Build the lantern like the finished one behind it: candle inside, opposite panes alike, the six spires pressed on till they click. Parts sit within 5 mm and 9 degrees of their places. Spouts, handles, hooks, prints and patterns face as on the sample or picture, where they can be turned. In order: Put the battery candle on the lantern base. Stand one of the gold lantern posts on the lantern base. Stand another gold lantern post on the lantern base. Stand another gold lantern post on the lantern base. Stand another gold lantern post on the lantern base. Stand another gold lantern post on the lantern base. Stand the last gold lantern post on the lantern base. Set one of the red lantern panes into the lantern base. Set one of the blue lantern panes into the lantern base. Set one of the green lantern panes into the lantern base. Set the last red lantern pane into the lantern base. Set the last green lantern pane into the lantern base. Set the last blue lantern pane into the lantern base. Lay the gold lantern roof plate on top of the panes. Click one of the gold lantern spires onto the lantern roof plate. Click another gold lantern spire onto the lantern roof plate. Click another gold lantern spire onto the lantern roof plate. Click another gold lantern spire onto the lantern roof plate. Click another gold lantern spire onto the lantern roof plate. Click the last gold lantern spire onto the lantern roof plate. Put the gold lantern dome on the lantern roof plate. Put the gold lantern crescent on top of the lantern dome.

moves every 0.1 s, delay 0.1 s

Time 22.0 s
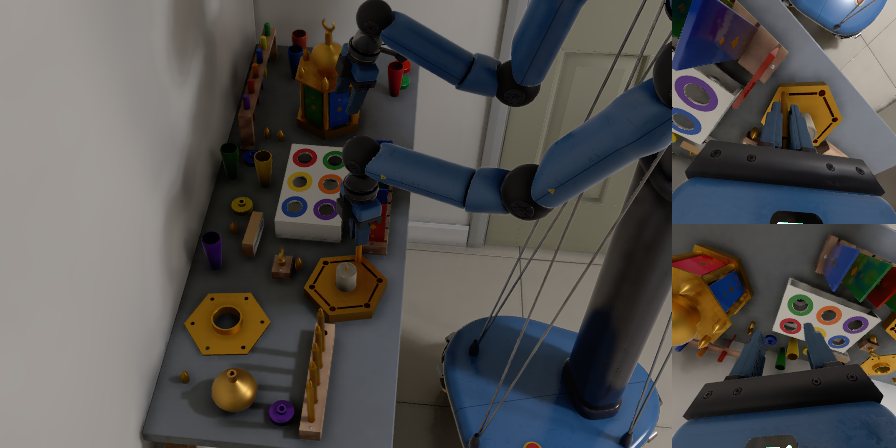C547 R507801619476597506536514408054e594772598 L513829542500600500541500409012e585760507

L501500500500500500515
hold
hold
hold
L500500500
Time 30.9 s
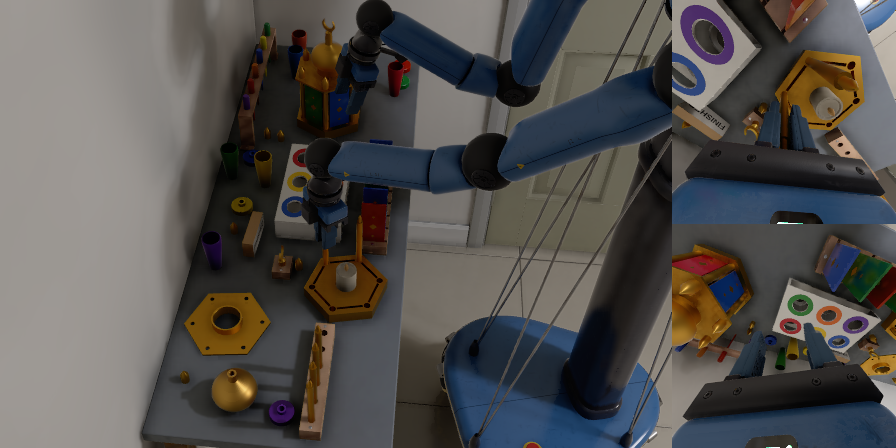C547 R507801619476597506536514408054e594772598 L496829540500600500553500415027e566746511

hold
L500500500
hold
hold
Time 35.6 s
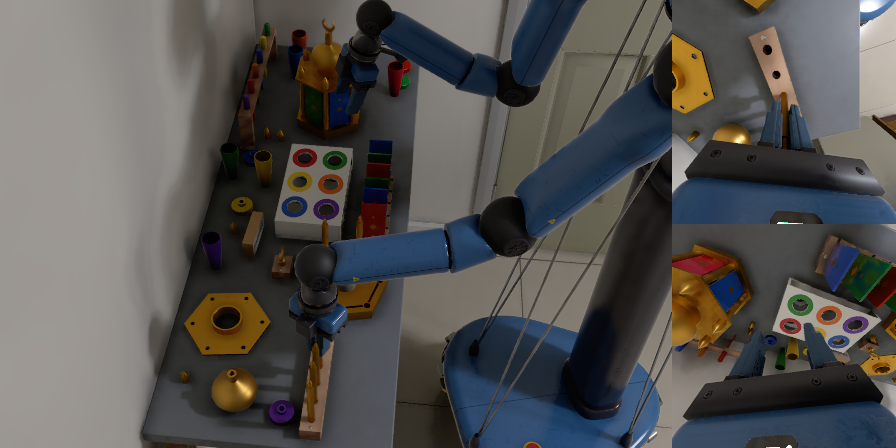C547 R507801619476597506536514408054e594772598 L493829474500600500581500442012e571754482

L500487500
L501483501
L502482502
L505485508500502499500
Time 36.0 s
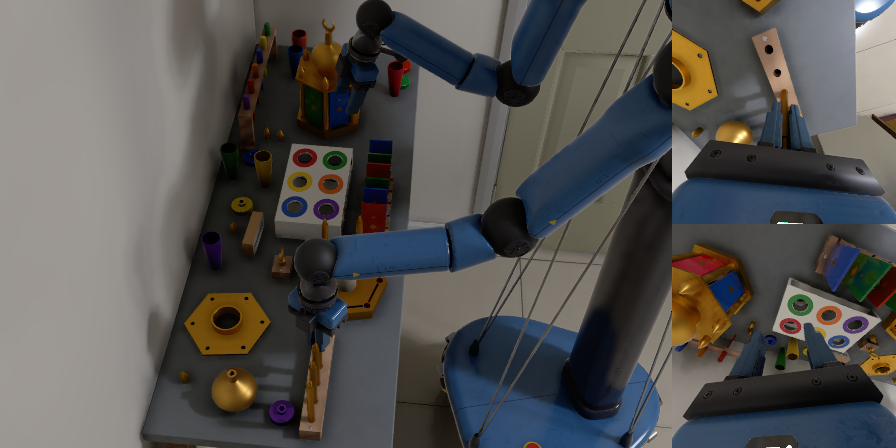C547 R507801619476597506536514408054e594772598 L493824474499600500581501442012e572755482

L509488515500504499500
L515491526500506500500
L521495537500507500500
L524496543500508500500
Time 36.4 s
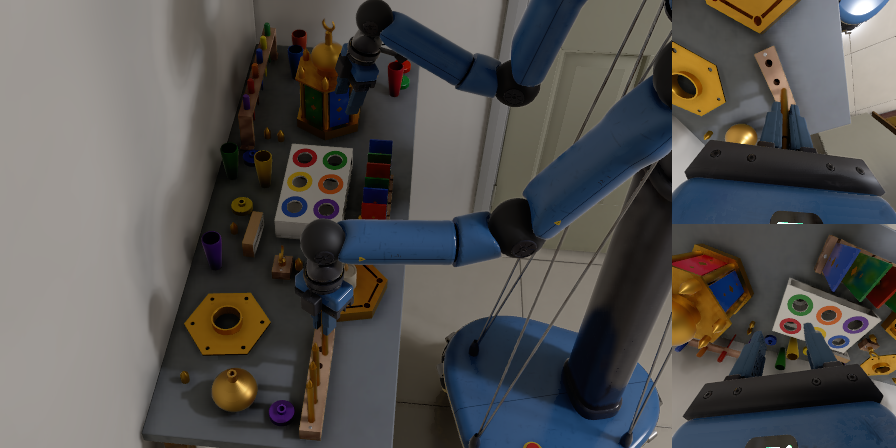C547 R507801619476597506536514408054e594772598 L497819481500600500578500437012e577758485

L526496545500510500500
L527497546500510500500
L527499546500510500500
L526499545501509499500
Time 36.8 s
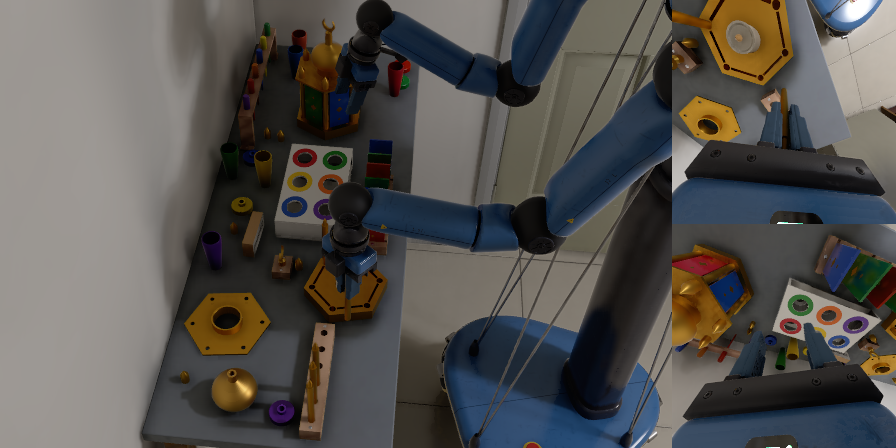C547 R507801619476597506536514408054e594772598 L508817501499600499568500427012e588764492

L525499544501509499500
L523500540500509500500
L520502534500507500500
L514507524501505500500
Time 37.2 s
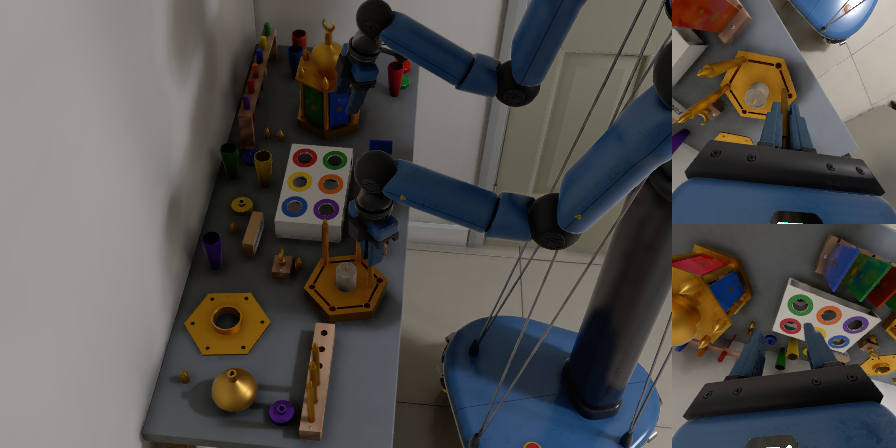C547 R507801619476597506536514408054e594772598 L520817522500600499556500417012e597767498

L508512515501503500500
L503512507
L501510502
L500505500500500500500
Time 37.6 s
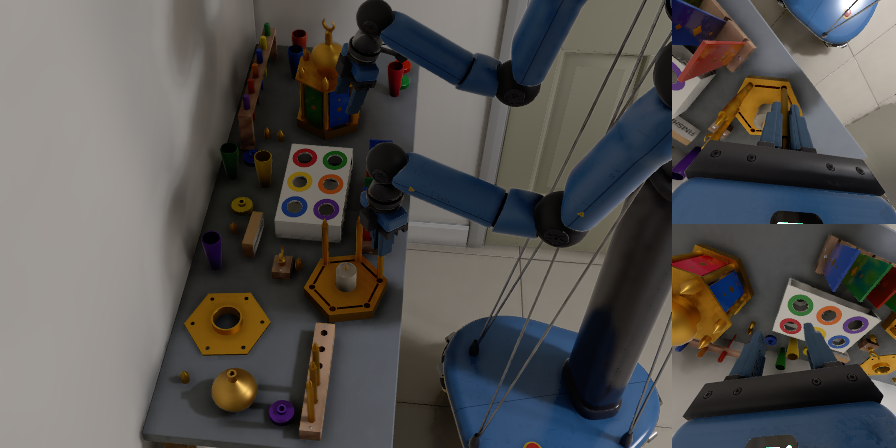C547 R507801619476597506536514408054e594772598 L524821528500600500553500415012e598768498

hold
hold
hold
hold
L500500499
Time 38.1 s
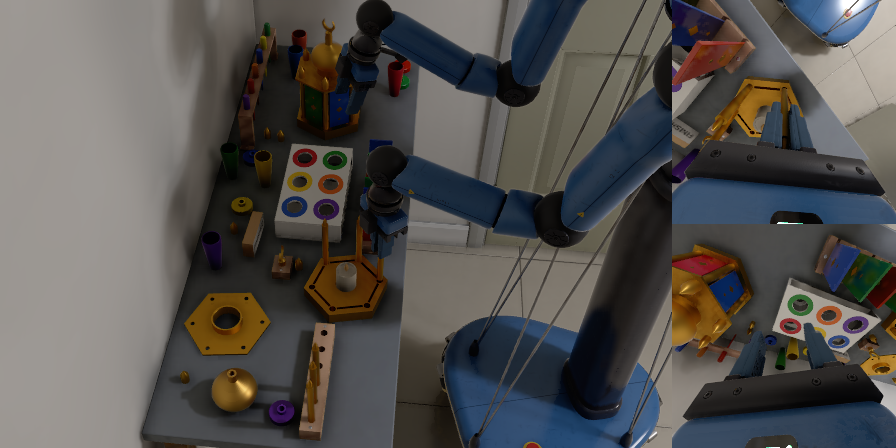C547 R507801619476597506536514408054e594772598 L524823528500600500553500415012e598768498

L500501500
L500503500
L500504500
L500505500
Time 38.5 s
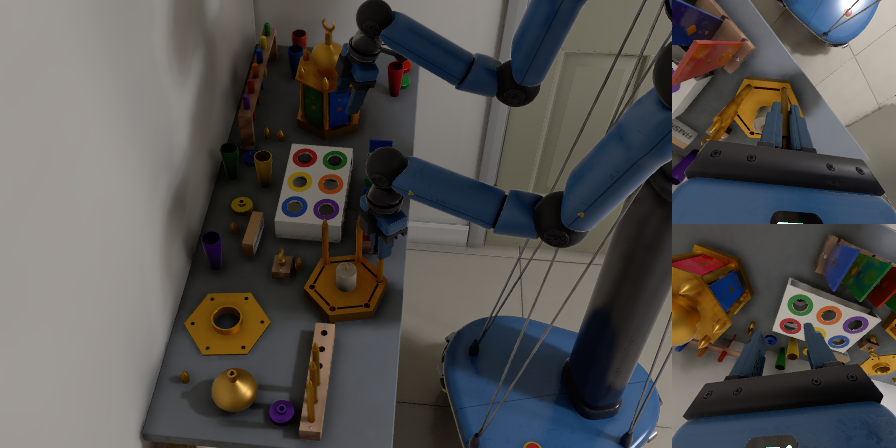C547 R507801619476597506536514408054e594772598 L524824528500600500553500415012e598768498

L500505500
L501505500
L500505500
L500505500
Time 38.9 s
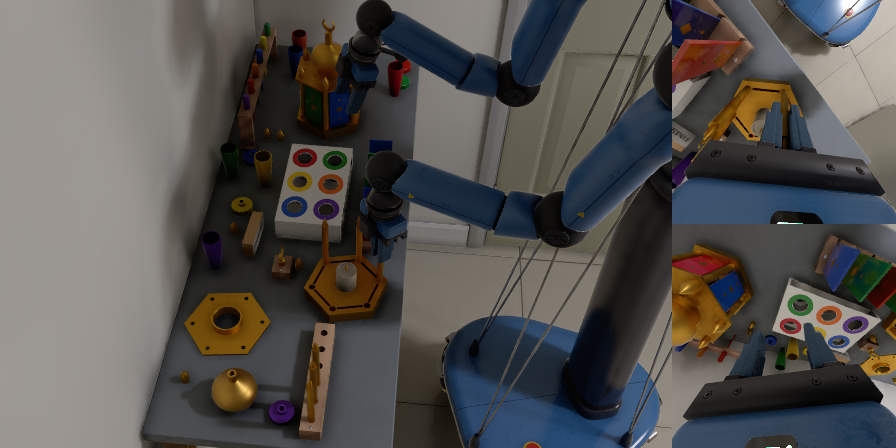C547 R507801619476597506536514408054e594772598 L524826528500600500553500415012e598768498

L500505500
L500505500
L500504500
hold
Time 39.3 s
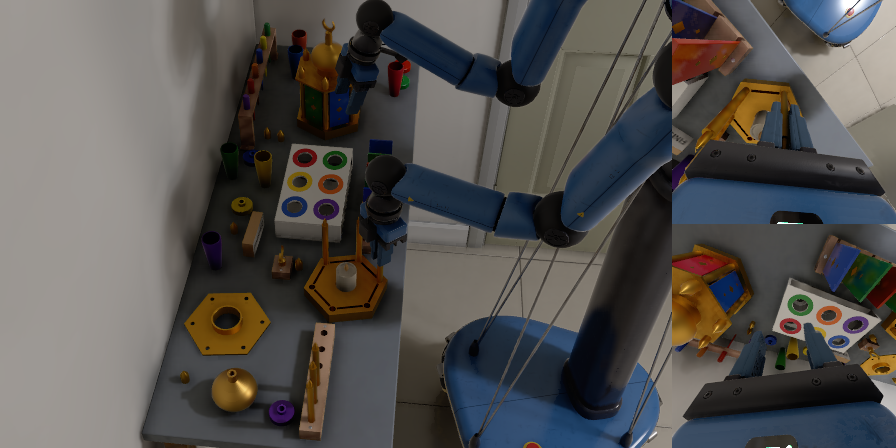C547 R507801619476597506536514408054e594772598 L524829528500600500553500415012e598768498

hold
L501500500500500500515
hold
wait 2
L500500500
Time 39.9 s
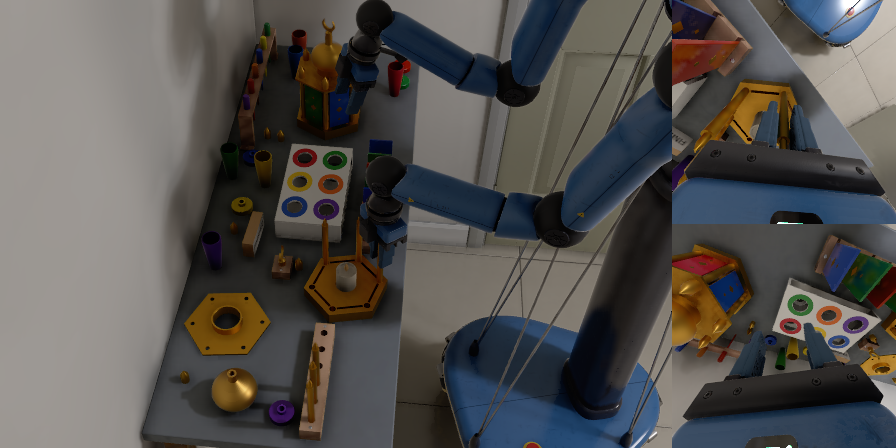C547 R507801619476597506536514408054e594772598 L524829528500600500553500415027e598768498

hold
hold
hold
hold
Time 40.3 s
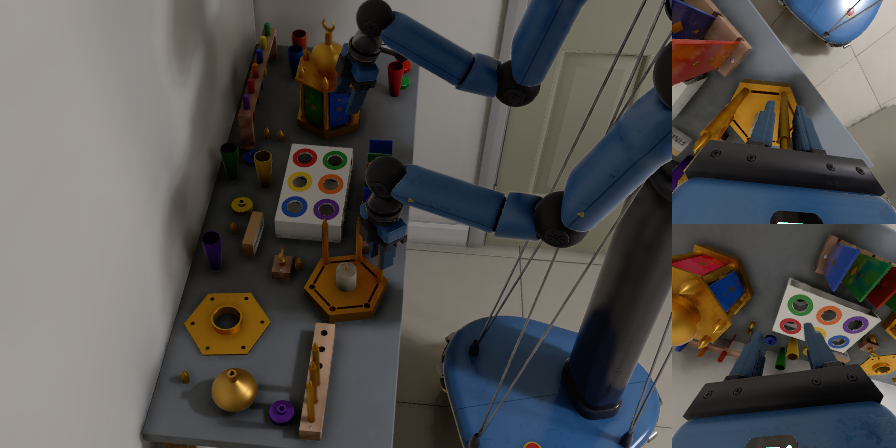C547 R507801619476597506536514408054e594772598 L524829528500600500553500415027e598768498

hold
hold
hold
hold
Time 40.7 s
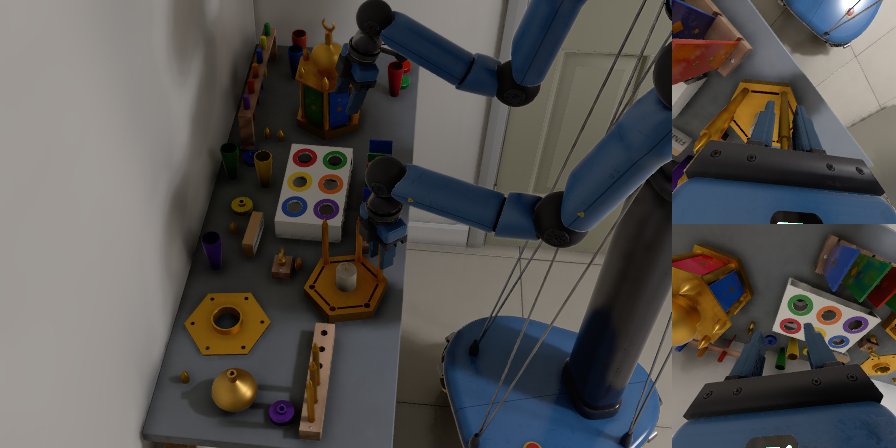C547 R507801619476597506536514408054e594772598 L524829528500600500553500415027e598768498

hold
hold
hold
L500493500
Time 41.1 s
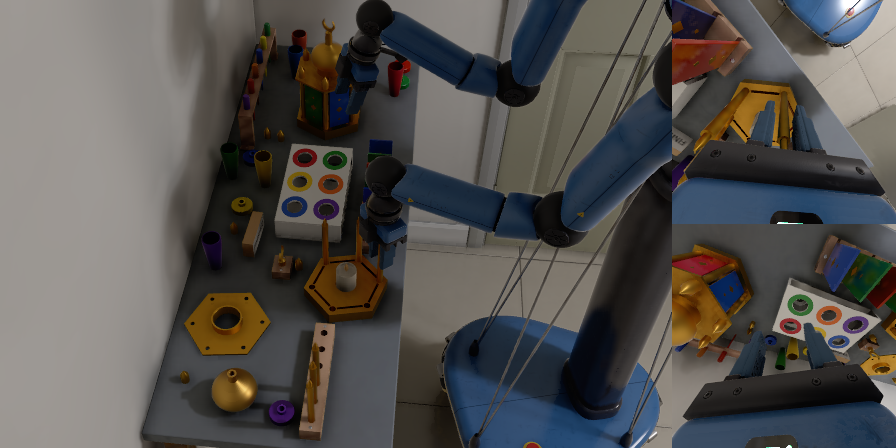C547 R507801619476597506536514408054e594772598 L524829528500600500553500415027e598768498

L500485500
L500474500
L500465500
L500465500
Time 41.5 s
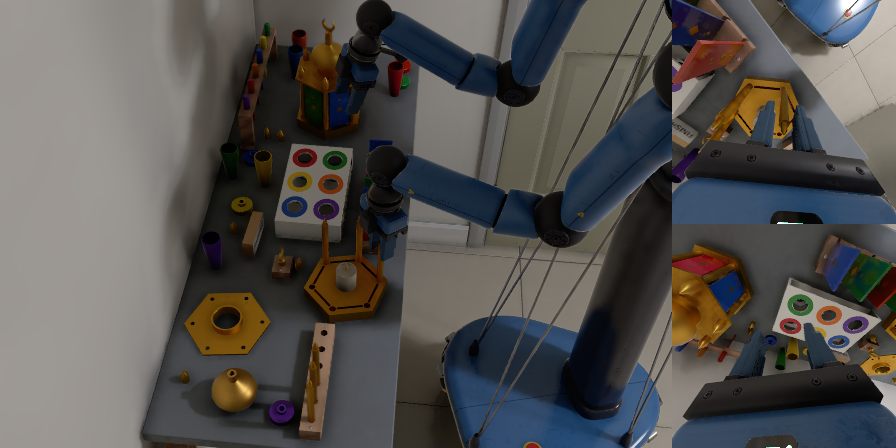C547 R507801619476597506536514408054e594772598 L524818528500600500553500415027e598768499

L500470498
L497478493500499500500
L493485485500498500500
L486492473500496499500
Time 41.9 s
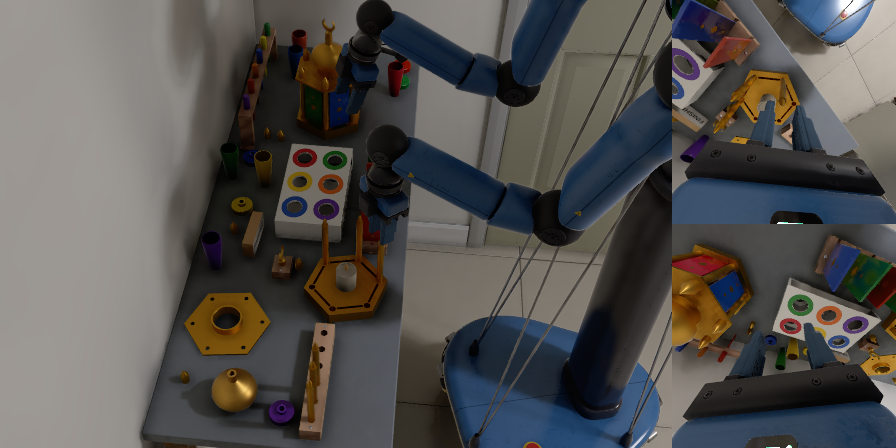C547 R507801619476597506536514408054e594772598 L522808525499600500554501416027e596767498

L481496463500493499500
L478497456500492500500
L477498453500492500500
L476498452499491500500
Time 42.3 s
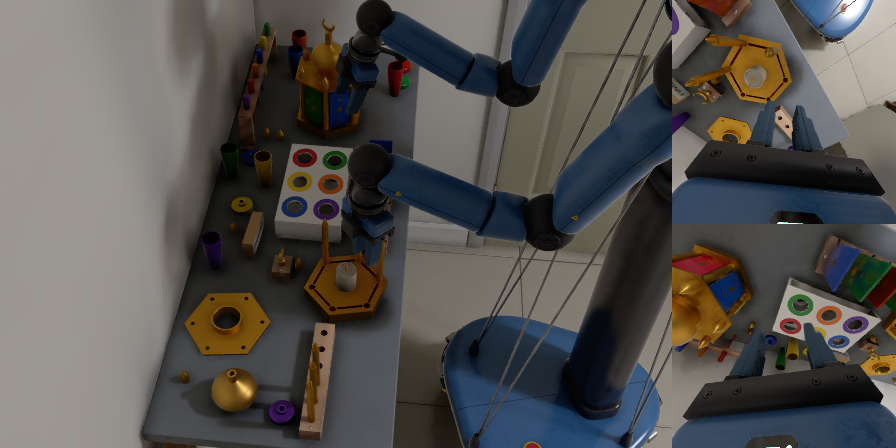C547 R507801619476597506536514408054e594772598 L513806506500600501563500423027e590765493

L476499453499491500500
L476499453500492501500
L477499453500492501500
L477500453499491500500
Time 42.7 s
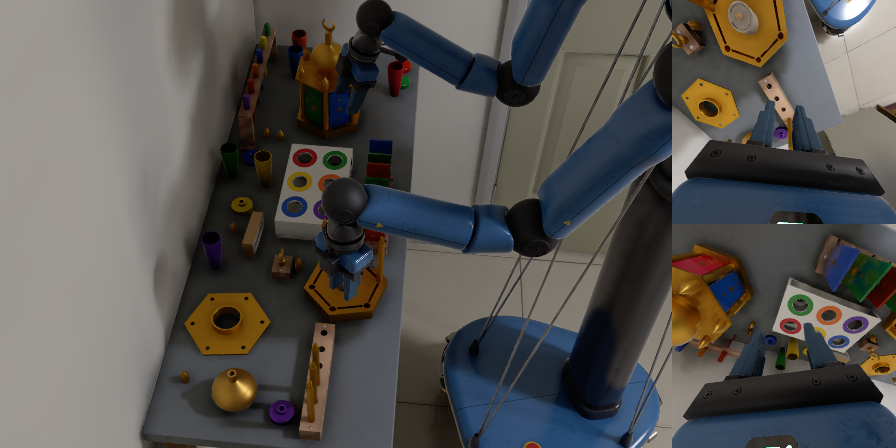C547 R507801619476597506536514408054e594772598 L503806488500600501572500430027e583762488

L478501455499492500500
L481502461500493500500
L485504469500495500500
L490509480499497501500
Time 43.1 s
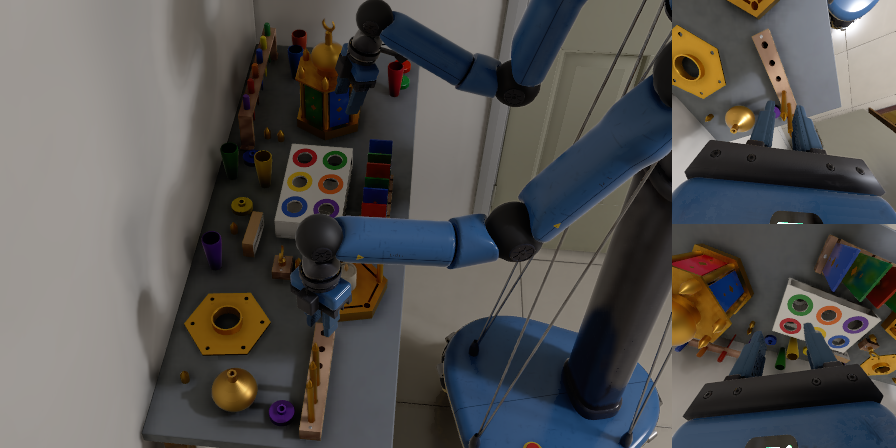C547 R507801619476597506536514408054e594772598 L494807469501600501580500439027e574756481

L495517490499498501500
L499527497
L500535500
L500535500
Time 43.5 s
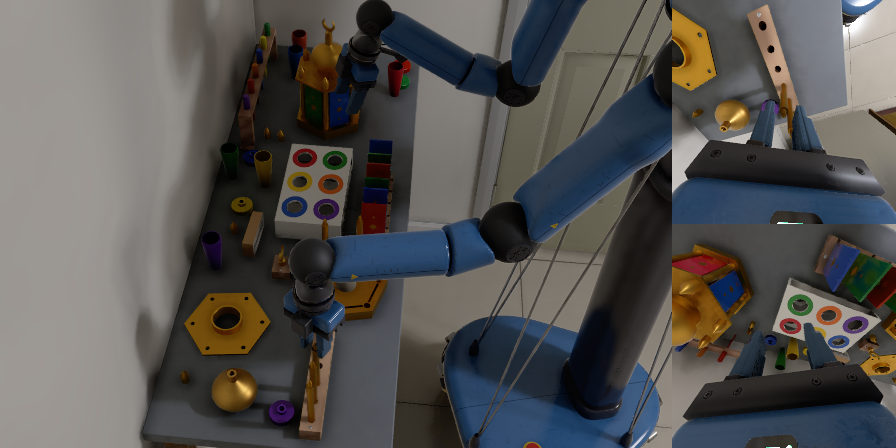C547 R507801619476597506536514408054e594772598 L492819465500600500581500441027e570753478

L500529500
L500519500
L500511500
L500505500
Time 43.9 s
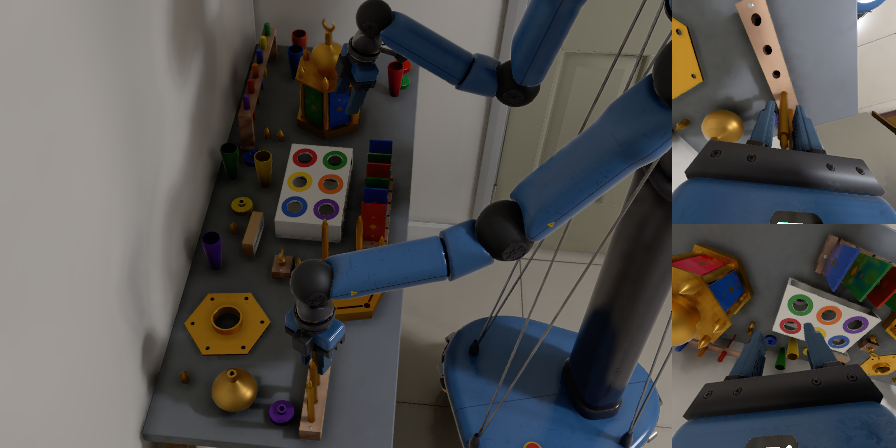C547 R507801619476597506536514408054e594772598 L492828465500600500581500441027e569752478

hold
hold
L500499500500500500473
hold
hold
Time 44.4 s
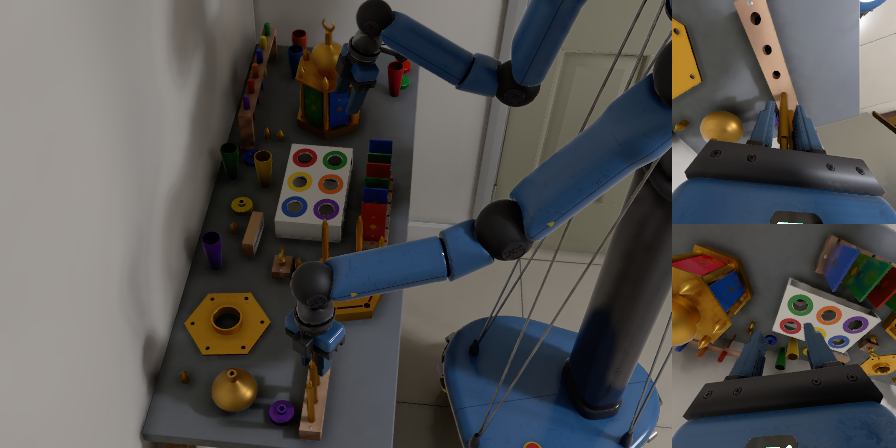C547 R507801619476597506536514408054e594772598 L492829465500600500581500441027e569752478

hold
hold
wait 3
L501494500
L500487500
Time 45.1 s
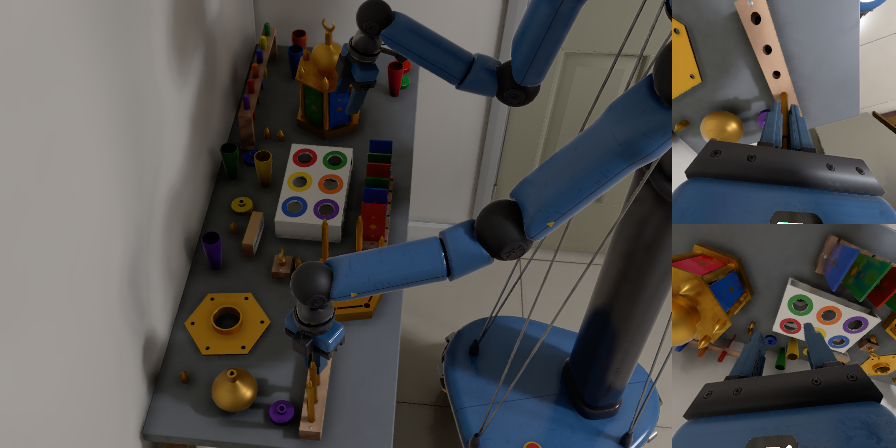C547 R507801619476597506536514408054e594772598 L492829465500600500581500441012e569752478

L500483501
L500482503
L500486508
L500491515501502500500
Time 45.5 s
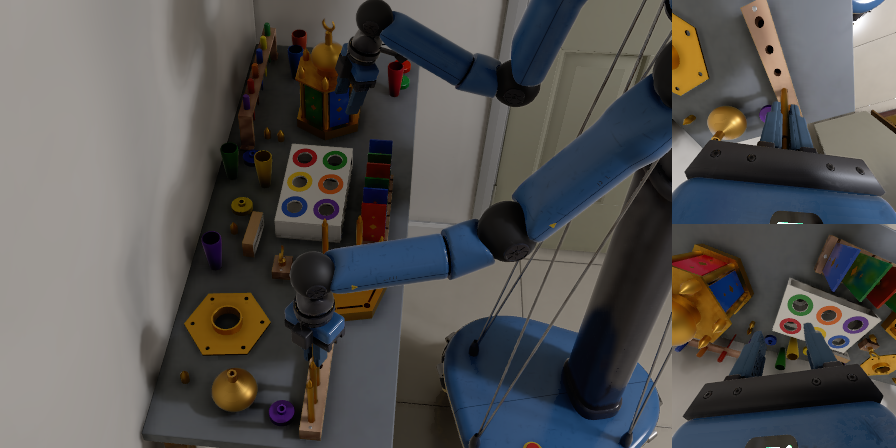C547 R507801619476597506536514408054e594772598 L492822465500600500581500441012e570753478

L499497527500504500500
L498500539500505500500
L497501547500506500500
L497499551500506500500
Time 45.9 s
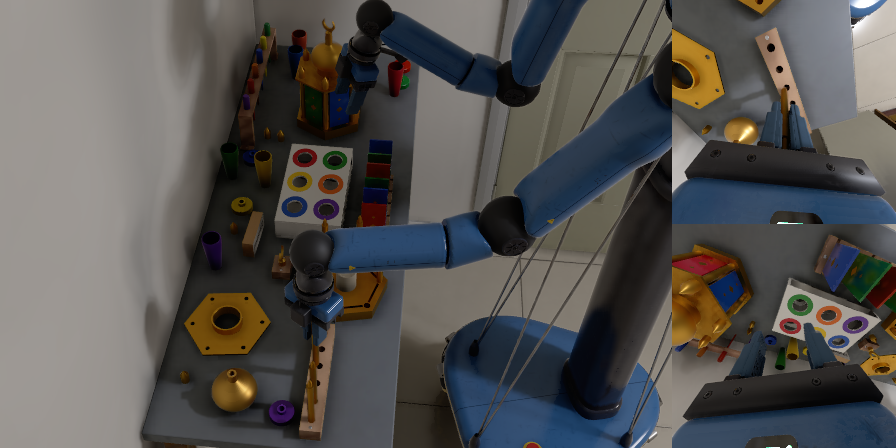C547 R507801619476597506536514408054e594772598 L491820477500600500578500437012e571754483

L497496552500507500500
L497495552500507500500
L497495551501506500500
L497494550501506500500
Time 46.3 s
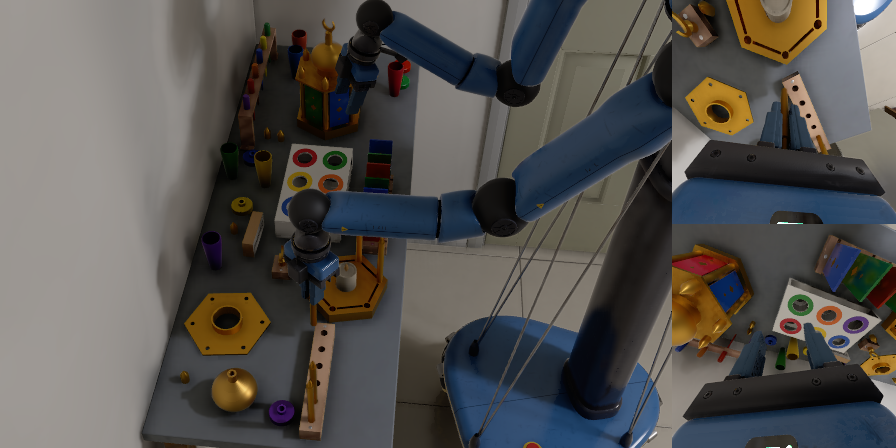C547 R507801619476597506536514408054e594772598 L490819503500600499570500429012e568752495

L498495544500506500500
L498498537500505500500
L498505526501503500500
L499510515501502500500
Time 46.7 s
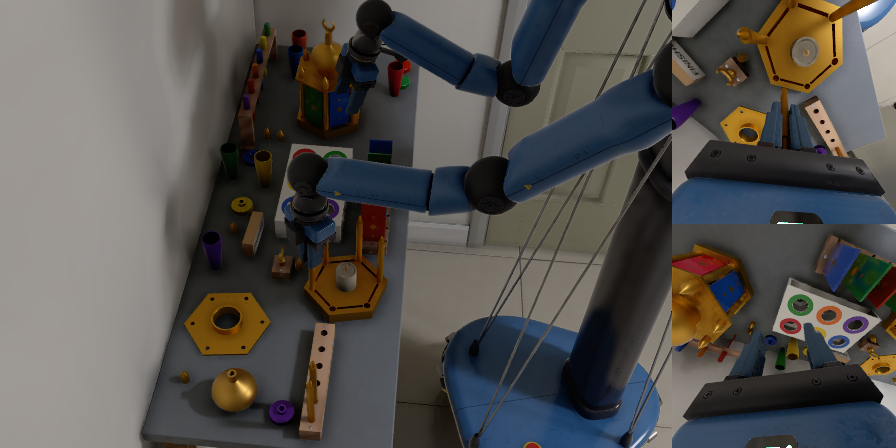C547 R507801619476597506536514408054e594772598 L489818519500600499565500424012e566749501

L500511507
L500509502
L500505500
hold
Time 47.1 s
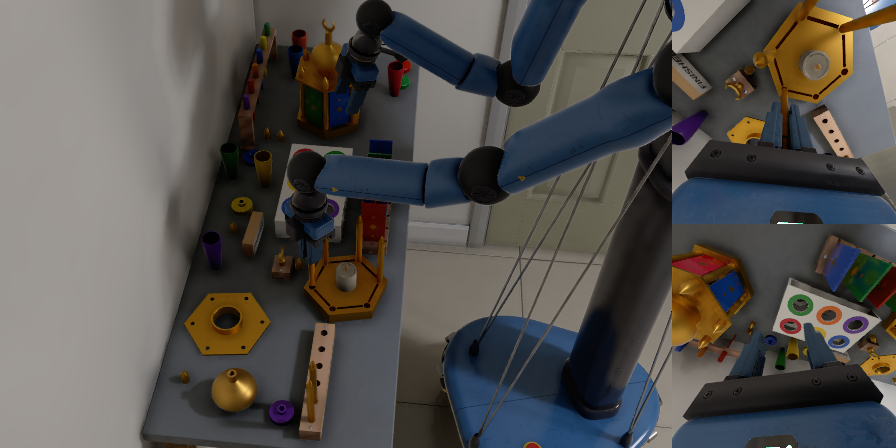C547 R507801619476597506536514408054e594772598 L489823524500600500563500423012e564746504

hold
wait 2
L500500499
L500501499
L500502499
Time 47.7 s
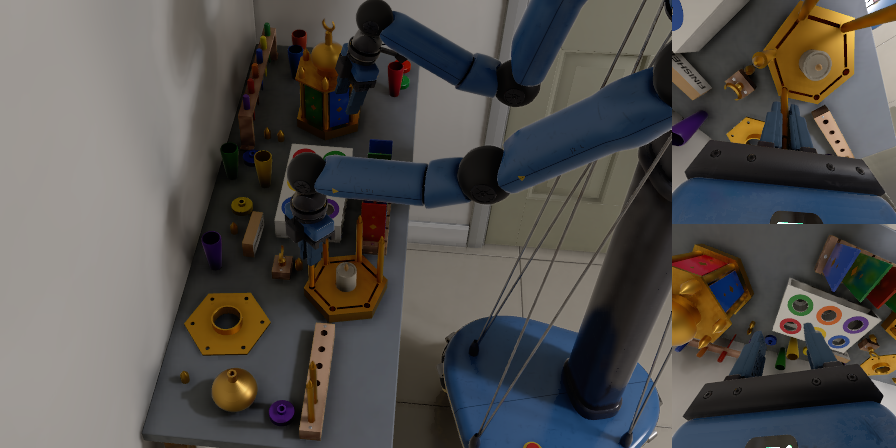C547 R507801619476597506536514408054e594772598 L489823524500600500563500423012e564746504

L501504500
L500505500
L500505500
L501505500
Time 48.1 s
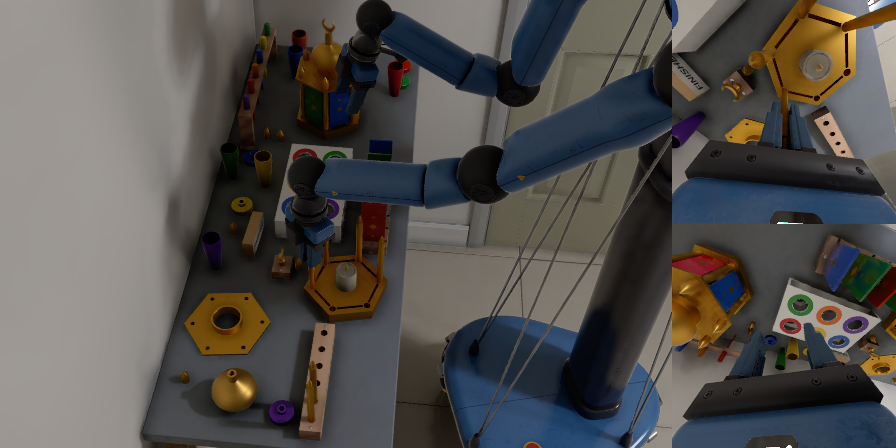C547 R507801619476597506536514408054e594772598 L489825523500600500563500423012e563746504

L500505500
L500505500
L500505500
L500505500
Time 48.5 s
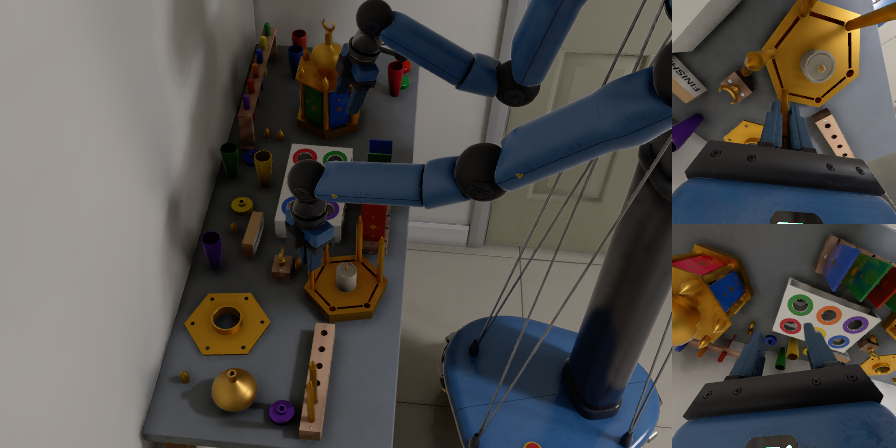C547 R507801619476597506536514408054e594772598 L489827523500600500563500423012e562745504

L500503500
hold
hold
L500500500500500500515
hold
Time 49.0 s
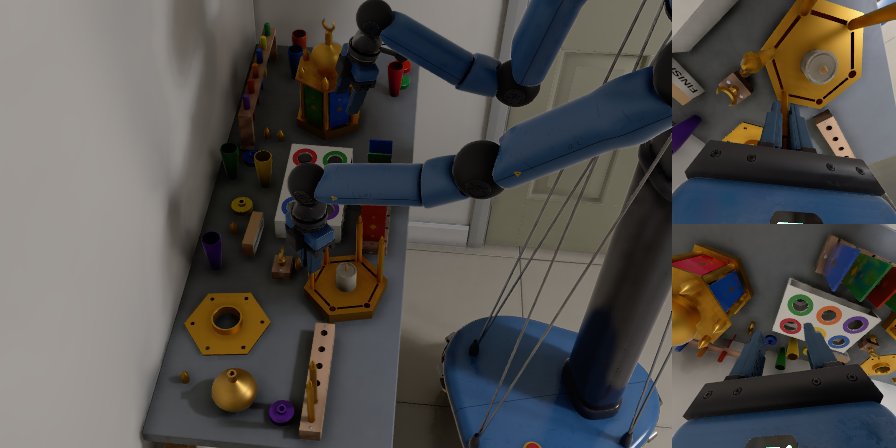C547 R507801619476597506536514408054e594772598 L489829523500600500563500423012e561744504

hold
hold
hold
hold
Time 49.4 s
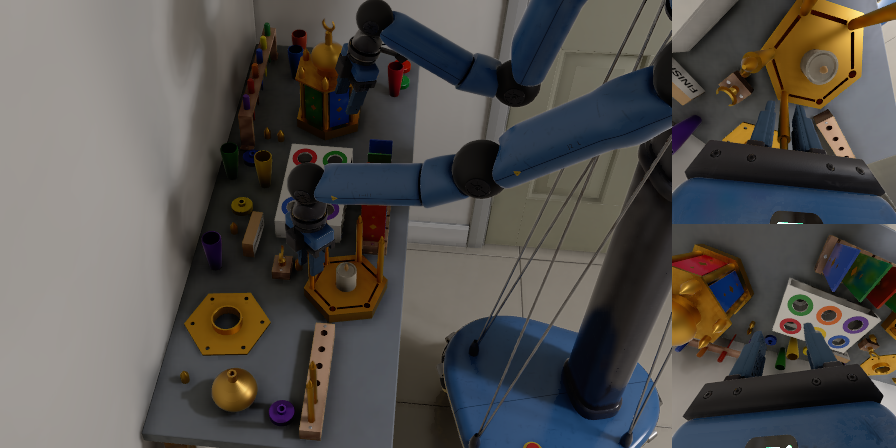C547 R507801619476597506536514408054e594772598 L488829523500600500563500423027e561744504

hold
hold
L501494500
L501486500
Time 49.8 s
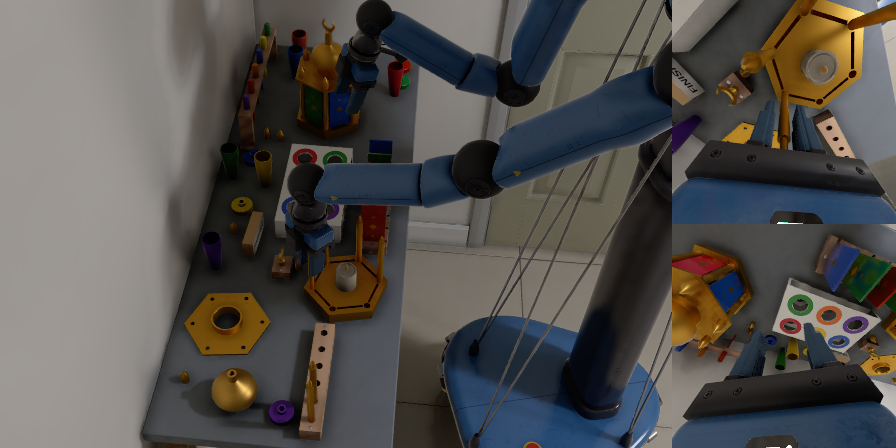C547 R507801619476597506536514408054e594772598 L488829523500600500563500423027e561744504

L500474500
L500465500
L501465500
L501470499
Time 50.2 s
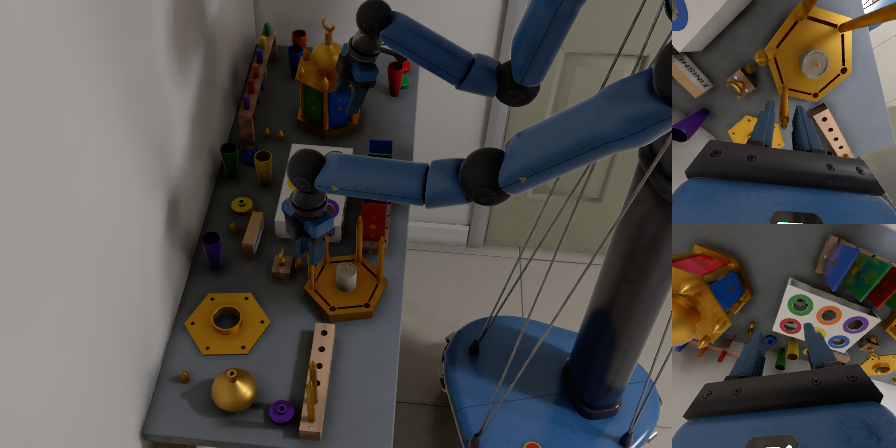C547 R507801619476597506536514408054e594772598 L488819523500600500563500423027e565747503

L500477493
L500484485499498500500
L501491473500497500500
L502496461500496500500
